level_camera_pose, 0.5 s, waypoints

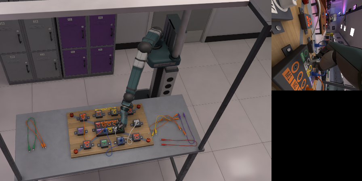R 37 1779 1113, -59 76 -27, 32 -9 -94, 0, tips 13 39 123, 18 56 124, 7 45 62. Base. Camera 1846, 8 77 63, 100 -10 0
R509945528441576473532491406000t500500500i500500500m500500500 B500500500

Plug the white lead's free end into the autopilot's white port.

R509945530441576473532491405000t509523490i502478489
